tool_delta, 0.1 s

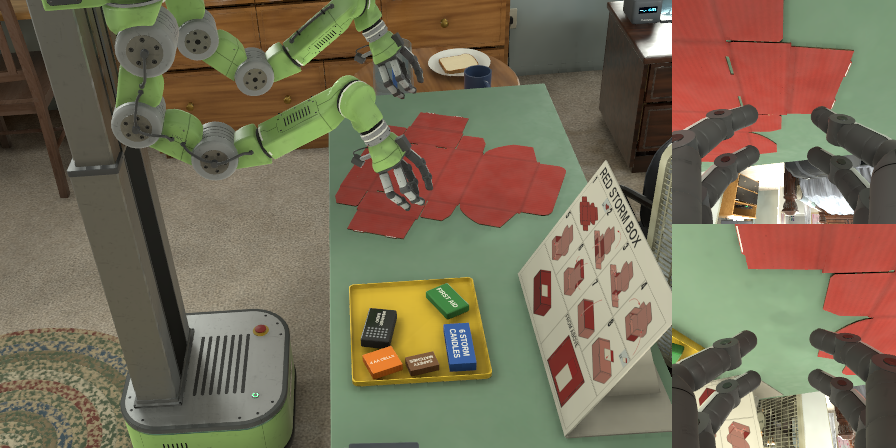R 91 1072 1549, 49 85 -19, 37 0 93, 40, tips 18 -28 147, 18 28 147, -18 28 147, -18 -28 147. L 107 1048 1996, 49 85 -20, 38 1 93, 40, tips 18 28 147, 18 -28 147, -18 -28 147, -18 28 147. Base. Camera 1172, -4 59 81, 100 8 0

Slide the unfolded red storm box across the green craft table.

R518497547500500500499t500500500i500500500m500500500r500500500 L462526534500500500501t500501500i500500500m500500500r500500500 B500500500
